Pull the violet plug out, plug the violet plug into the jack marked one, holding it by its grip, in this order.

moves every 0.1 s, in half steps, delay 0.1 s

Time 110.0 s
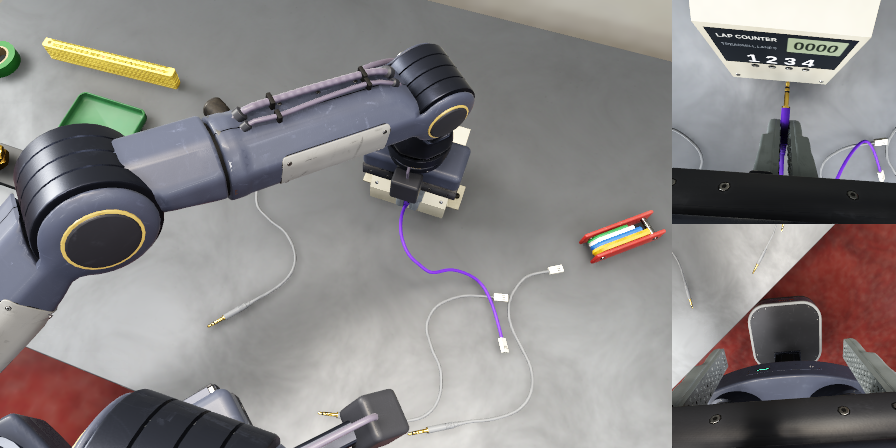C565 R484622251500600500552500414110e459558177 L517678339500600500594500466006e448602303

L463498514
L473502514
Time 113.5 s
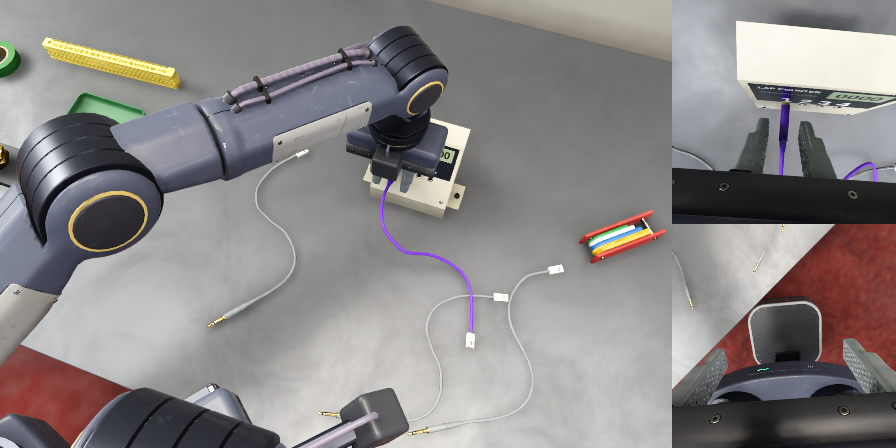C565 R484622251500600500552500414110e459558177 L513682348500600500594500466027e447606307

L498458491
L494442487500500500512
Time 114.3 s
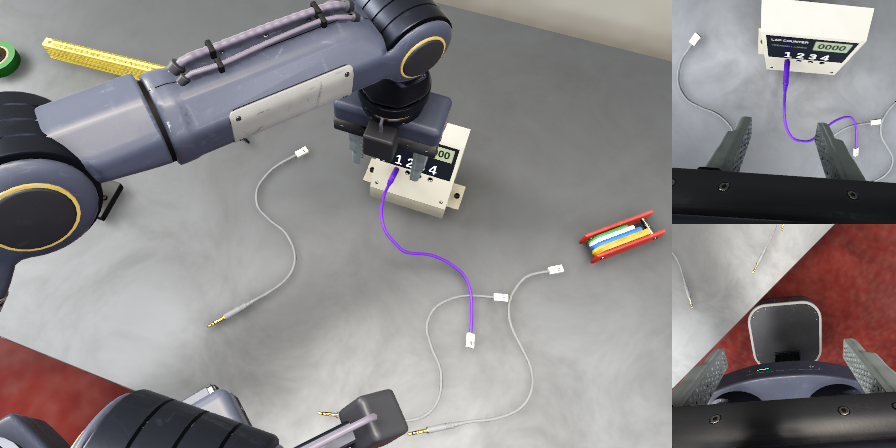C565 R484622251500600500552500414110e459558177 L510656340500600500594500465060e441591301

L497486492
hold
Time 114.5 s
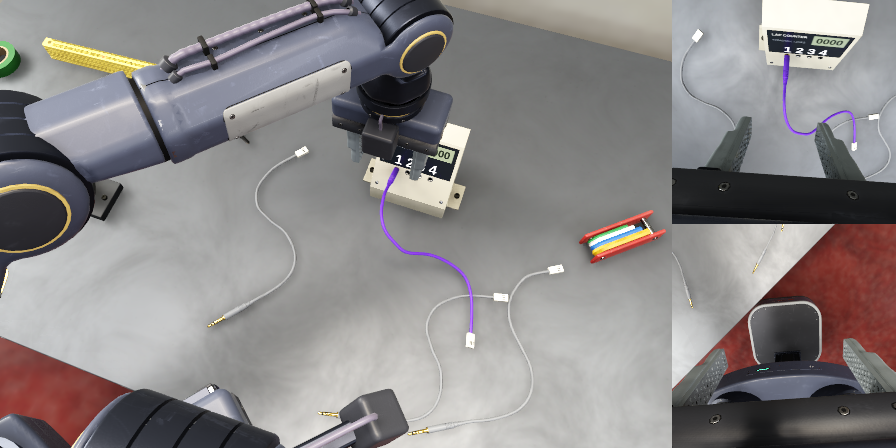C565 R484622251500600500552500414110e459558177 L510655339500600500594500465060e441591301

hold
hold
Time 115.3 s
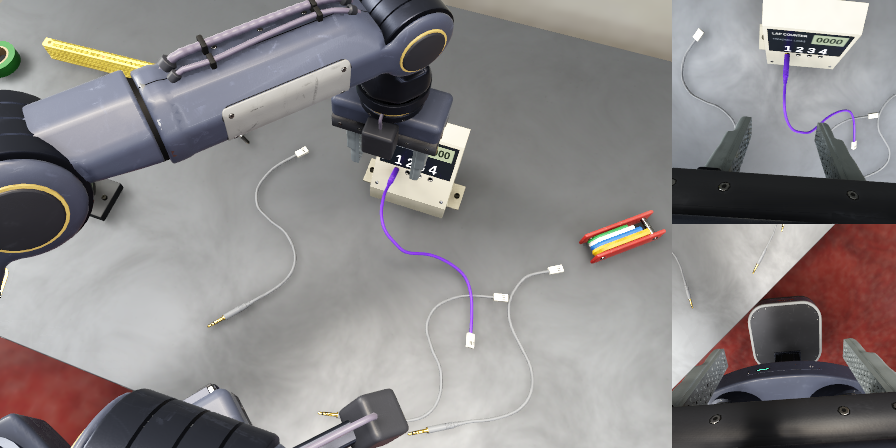C565 R484622251500600500552500414110e459558177 L510655339500600500594500465060e441591301

done
